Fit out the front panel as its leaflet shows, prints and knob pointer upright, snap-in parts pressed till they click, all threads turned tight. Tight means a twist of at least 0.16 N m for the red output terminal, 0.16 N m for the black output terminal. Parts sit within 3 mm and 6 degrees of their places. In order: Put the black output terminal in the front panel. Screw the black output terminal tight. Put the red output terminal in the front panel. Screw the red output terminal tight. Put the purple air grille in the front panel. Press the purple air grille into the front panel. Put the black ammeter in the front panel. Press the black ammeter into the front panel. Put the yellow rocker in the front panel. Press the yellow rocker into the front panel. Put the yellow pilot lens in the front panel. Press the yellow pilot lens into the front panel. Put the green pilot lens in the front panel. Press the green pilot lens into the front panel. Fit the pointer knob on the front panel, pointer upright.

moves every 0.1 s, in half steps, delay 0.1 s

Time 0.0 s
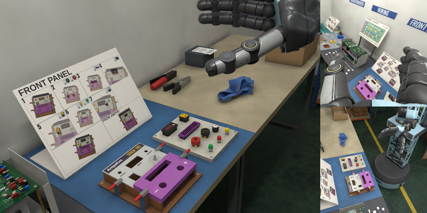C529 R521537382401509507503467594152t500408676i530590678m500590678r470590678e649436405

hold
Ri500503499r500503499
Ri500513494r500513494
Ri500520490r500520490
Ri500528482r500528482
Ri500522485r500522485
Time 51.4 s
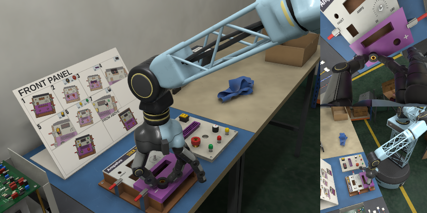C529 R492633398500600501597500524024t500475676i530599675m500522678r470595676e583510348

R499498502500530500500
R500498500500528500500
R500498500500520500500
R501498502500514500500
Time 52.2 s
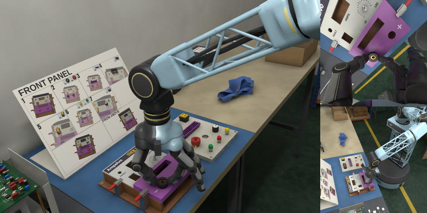C529 R492633398499600501600501495023t500475675i530599675m500521678r470595676e583513346

R500500500501510498500
R500500500501512498500
R500500500500512500500
R500500500500512500500e502508492
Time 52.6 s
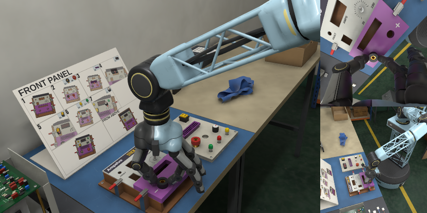C529 R492633398500600501599500488022t500475675i530599675m500521678r470595676e583513345

R500500500500510500500
R500500500500510500500
R500500500500512500500
R499500502500512500500
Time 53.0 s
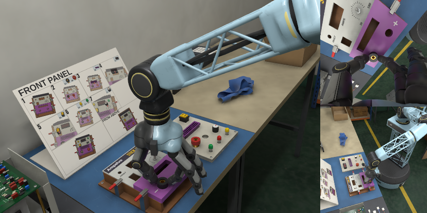C529 R493633398499600501598501481022t500476675i530599675m500521678r470595676e583514344

R500500500500512500500
R500500500500512500500
R500500500500500500500
hold
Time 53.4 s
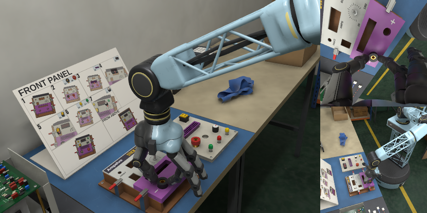C529 R493633398499600501597501475022t500476675i530599675m500521678r470595676e584515344

hold
hold
hold
R500490500t500512496m500478491
R500478500500498500500t500505499m500491497
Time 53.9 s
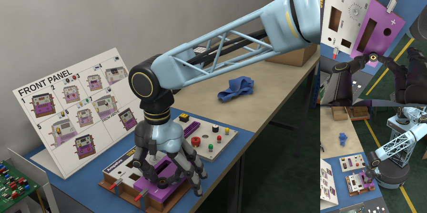C529 R493633398499600501597501477021t500476675i530599675m500521678r470595676e584514344

R499472502500488500500t500499500m500501500
R499474504500474500500
R503480511500452500500t500490502i500511493m500513503r500513494e502474515
R510482517500432500500t500489501i500514491m500512501r500517491e501468521
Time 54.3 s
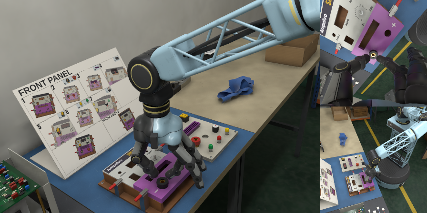C529 R493627399499600501600501495021t500476675i530601674m500521677r470597675e585509346

R513488528500420500500t500490501i500515490m500510501r500521488
R518490536501416498500i500515489r500517488
R519494544501416498500i500512490r500513490
R523494545500416500500i500509493r500508493e497458543
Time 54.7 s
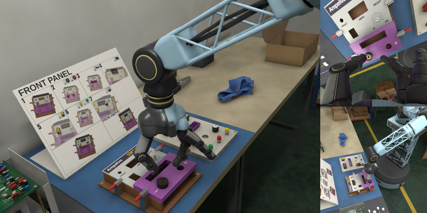C529 R495626404499600501590500544039t500468676i530617663m500530678r470618663e584503351

R523496547500416500500i500505496r500505496
R522498543500416500500i500503498
R520500540501416498500
R517500538500416500500
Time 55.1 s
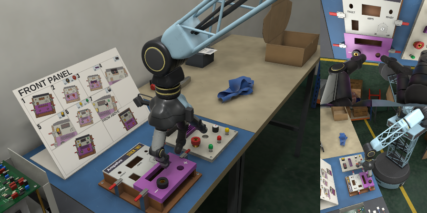C529 R500625413499600501550500587040t500467676i530625657m500530678r470625657e584494360

R516498535500412500500e498464549
R516498533500410500500
R518500534502408501500
R518500536502408501500
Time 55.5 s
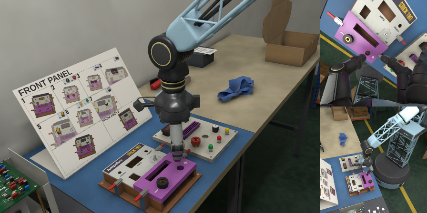C529 R504625421499600501482499598040t500467676i530624657m500530678r470625657e583485374

R518498536501408498500
R516498533501408498500e501472560
R516500533500410500500e501474560
R516500533500410500500e503474561
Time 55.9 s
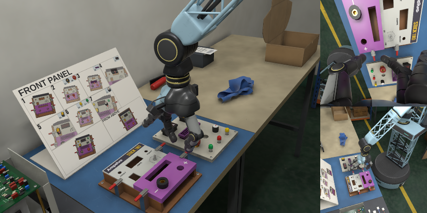C529 R507625428499600501426499567040t500467676i530624657m500530678r470625657e583479386

R516498535500408500500e502474565
R516500535501408498500
R518500534501408498500
R516500533500408500500
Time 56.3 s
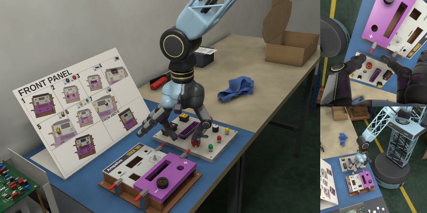C529 R510625435500600501400500509040t500467676i530624657m500530678r470625657e584474399

R518500536500408500500
R518498540500408500500
R520500540501408498500e509486567
R518502542500408500500e510490565
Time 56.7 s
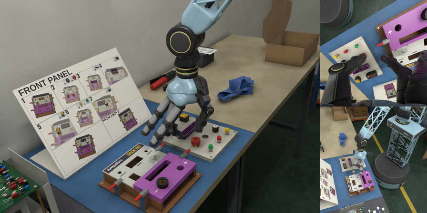C529 R513625441499600501411500454040t500467676i530624657m500530678r470625657e585471410

R519506538498408499500
R518510536500410500500
R516514533500410500500
R513518528500408500500
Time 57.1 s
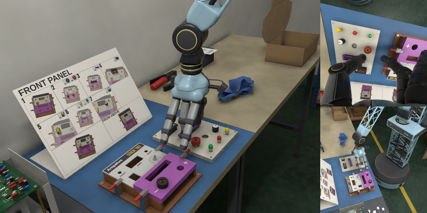C529 R517627449499600501464501407040t500467676i530624657m500530678r470625657e588469427

R512522524500412500500
R508526517500420500500e496512547
R504528509500436500500
R501526504500458500500
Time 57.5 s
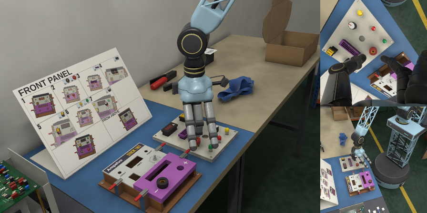C529 R519632453500600501516501401040t500467676i530624657m500530678r470625657e588470436

R499520502500478500500
hold
hold
hold
